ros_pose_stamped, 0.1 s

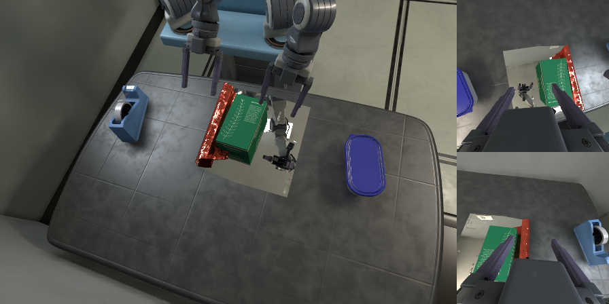R 617 21 210, 65 -7 -76, -5 -100 4, 80. L 623 251 205, 33 -18 -93, -12 -98 15, 80. Camera 1007 332 830, -33 -24 -91, -31 94 -14
right_pose: {position: {x: 0.6166, y: 0.0212, z: 0.2099}, orientation: {x: 0.937, y: -0.015, z: 0.348, w: 0.029}}
right_gripper: {position: 0.0800}
left_pose: {position: {x: 0.6225, y: 0.2513, z: 0.2046}, orientation: {x: 0.981, y: -0.045, z: 0.171, w: 0.086}}
left_gripper: {position: 0.0799}

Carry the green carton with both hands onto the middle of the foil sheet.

finished: true
